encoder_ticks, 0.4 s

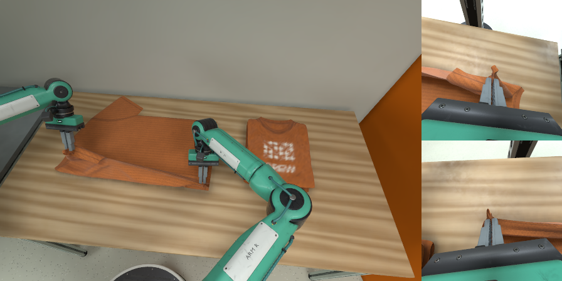R joints 88 43 -96 88 -67 106 -141, 541 -260 86, -55 0 -83, -12 99 8, 3. L joints 105 35 -108 80 126 -108 44, 577 232 191, -55 0 -83, 1 100 0, 4. Torso joints 562. Base. Camera 183 -317 884, 56 4 -83, 9 -100 1
3052,2532,953,3045,1283,3255,442,3,3246,2444,818,2953,3487,818,2544,4,562,0,0,2048

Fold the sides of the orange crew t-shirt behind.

3054,2566,964,3113,1269,3233,435,5,3283,2503,831,3079,3497,844,2617,0,562,0,0,2048
